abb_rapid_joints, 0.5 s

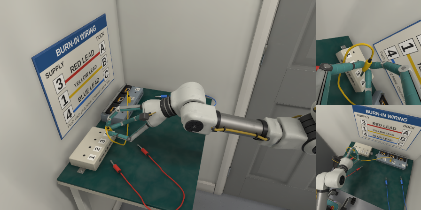R joints -4 13 -13 113 2 -44 72, 628 -207 147, 87 15 -48, 37 -83 42, 10, tips 0 -16 199, 7 4 198, -9 5 198. Torso joints 504. Base. Camera 319 288 669, 22 -76 -60, -96 -28 0
MoveAbsJ [-4.5,12.7,-12.8,112.8,2.2,-44.3,71.7], vmax, fine, tool0;
g_MoveTo 10.1;
Set_thumb [0.0,-15.7,198.7];
Set_index [7.3,4.1,198.0];
Set_middle [-8.9,5.0,197.8];
Set_torso [503.9];
Set_base [0.0,0.0,0.0];

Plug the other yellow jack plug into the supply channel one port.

MoveAbsJ [3.4,-12.3,-1.8,94.7,-9.9,-31.7,92.9], vmax, fine, tool0;
g_MoveTo 7.7;
Set_thumb [0.0,6.3,191.7];
Set_index [-11.7,-6.9,188.0];
Set_middle [10.1,-6.0,188.8];
Set_torso [505.2];
Set_base [-0.1,0.0,0.0];
